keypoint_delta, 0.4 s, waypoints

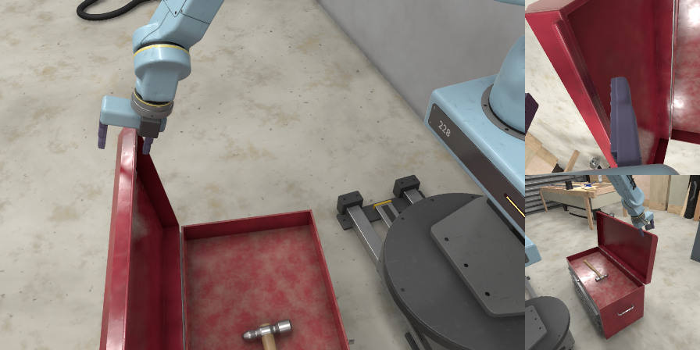R -226 598 643, -33 94 -5, 93 33 13, 65. Camera 1216, -2 72 69, 100 2 0

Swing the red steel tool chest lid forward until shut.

R511529501518506503479493497
